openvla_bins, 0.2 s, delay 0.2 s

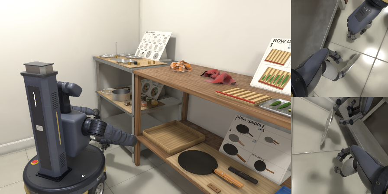R -380 488 1903, -1 92 39, 13 -38 91, 23, tips 15 28 124, 24 66 126, 6 65 125, -10 40 66, -21 39 60. L -465 357 2000, -46 84 28, -89 -43 -16, 33, tips 15 -23 125, 24 -70 126, 6 -70 126, -10 -40 66, -22 -39 60. Base. Camera 1168, 2 -95 -33

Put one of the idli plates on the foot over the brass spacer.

128 128 128 128 128 128 61 128 128 128 128 128 128 128 128 128 128 128 128 128 128 128 134 129 130 128 124 141 47 128 127 128 128 128 128 128 128 128 128 128 128 128 128 128 128 128 128
